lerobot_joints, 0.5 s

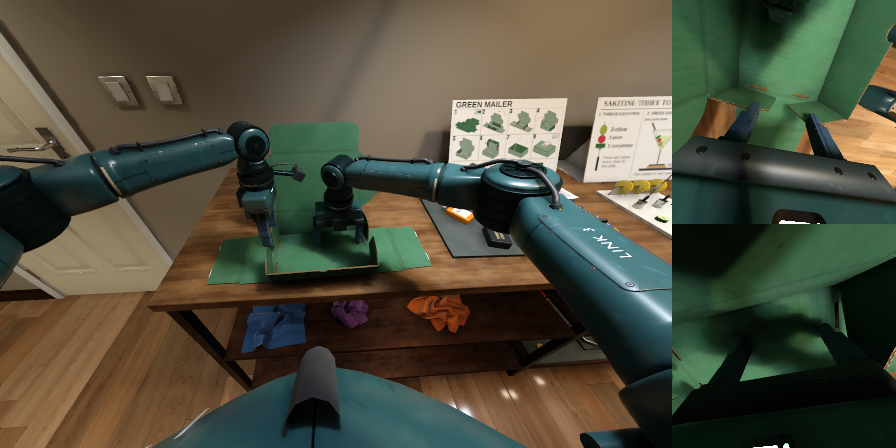R joints 87 12 -99 66 91 -80 54, 540 -41 15, 1 0 -100, 2 -100 0, 96. L joints 91 28 -92 81 96 -92 -35, 508 125 92, -8 -1 -100, -100 -3 8, 65. Torso joints 420. Base. Camera 108 -6 456, 75 -5 -66, -7 -100 0
{"right_j1.pos": 86.5, "right_j2.pos": 11.6, "right_j3.pos": -99.0, "right_j4.pos": 66.4, "right_j5.pos": 90.6, "right_j6.pos": -79.7, "right_j7.pos": 53.8, "right_grip.pos": 87, "left_j1.pos": 91.3, "left_j2.pos": 27.7, "left_j3.pos": -91.7, "left_j4.pos": 81.0, "left_j5.pos": 95.6, "left_j6.pos": -91.8, "left_j7.pos": -35.1, "left_grip.pos": 59, "t1.pos": 420.1, "forward.pos": 0.0, "left.pos": 0.0, "turn_left.pos": 0.0}

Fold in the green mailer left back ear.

{"right_j1.pos": 84.9, "right_j2.pos": 10.9, "right_j3.pos": -99.6, "right_j4.pos": 64.6, "right_j5.pos": 90.4, "right_j6.pos": -78.4, "right_j7.pos": 52.7, "right_grip.pos": 87, "left_j1.pos": 89.8, "left_j2.pos": 29.9, "left_j3.pos": -93.3, "left_j4.pos": 86.7, "left_j5.pos": 87.5, "left_j6.pos": -84.9, "left_j7.pos": -31.5, "left_grip.pos": 41, "t1.pos": 418.6, "forward.pos": 0.0, "left.pos": -0.1, "turn_left.pos": 0.0}
